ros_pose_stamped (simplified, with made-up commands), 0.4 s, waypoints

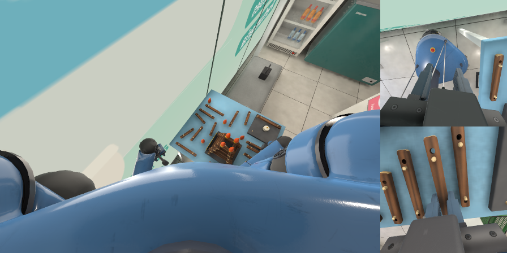R 220 -492 33, -1 0 -100, 79 -61 0, 17. L 265 161 84, 0 0 -100, 50 -86 0, 42. Base. Camera 90 -7 860, 41 -5 -91, -11 -99 0
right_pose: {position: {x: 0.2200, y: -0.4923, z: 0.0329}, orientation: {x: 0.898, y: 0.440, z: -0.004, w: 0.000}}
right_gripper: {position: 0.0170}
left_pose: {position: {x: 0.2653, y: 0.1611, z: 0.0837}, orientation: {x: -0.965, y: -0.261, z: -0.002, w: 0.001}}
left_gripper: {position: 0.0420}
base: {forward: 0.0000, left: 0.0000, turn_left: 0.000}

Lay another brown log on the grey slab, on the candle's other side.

right_pose: {position: {x: 0.2971, y: -0.5280, z: 0.0530}, orientation: {x: 0.905, y: 0.425, z: 0.000, w: 0.001}}
right_gripper: {position: 0.0000}
left_pose: {position: {x: 0.2654, y: 0.1610, z: 0.0837}, orientation: {x: -0.965, y: -0.261, z: -0.002, w: 0.001}}
